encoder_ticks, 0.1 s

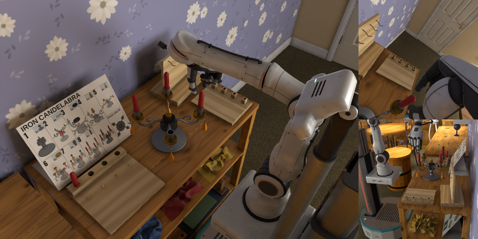R joints -7 -10 101 -75 115 61, 466 -84 314, 2 1 -100, -6 -100 -1, 21, tips 21 37 177, 22 97 178, 9 62 105, -14 57 94, -30 56 85. Torso joints 381. Base. Camera -103 727 1154, 44 -53 -72, -76 -65 1
1968,1938,3198,1200,3362,2747,21,21,37,177,22,97,178,9,62,105,-14,57,94,-30,56,85,381,0,0,2048

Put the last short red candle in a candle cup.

1903,1956,3167,1197,3371,2718,21,21,37,177,21,97,178,9,62,105,-14,57,93,-30,56,84,381,0,0,2048
